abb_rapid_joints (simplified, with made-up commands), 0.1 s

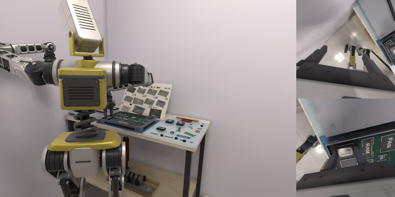R joints 80 22 -102 98 78 -78 24, 408 -59 33, 0 -4 -100, 81 -59 3, 49. L joints 131 65 -111 114 -69 98 -133, 371 290 294, 0 0 -100, 0 -100 0, 110. Torso joints 366. Base. Camera -816 -156 427, 97 -15 -20, -15 -99 3
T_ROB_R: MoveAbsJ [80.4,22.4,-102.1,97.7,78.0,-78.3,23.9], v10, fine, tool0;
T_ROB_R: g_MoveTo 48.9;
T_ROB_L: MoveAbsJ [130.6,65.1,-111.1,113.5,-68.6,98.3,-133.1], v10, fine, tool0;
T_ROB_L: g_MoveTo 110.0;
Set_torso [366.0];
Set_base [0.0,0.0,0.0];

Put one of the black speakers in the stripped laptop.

T_ROB_R: MoveAbsJ [79.7,24.4,-101.4,98.9,77.8,-76.3,23.1], v80, fine, tool0;
T_ROB_R: g_MoveTo 39.0;
T_ROB_L: MoveAbsJ [130.5,65.2,-111.1,113.5,-68.6,98.3,-133.2], v10, fine, tool0;
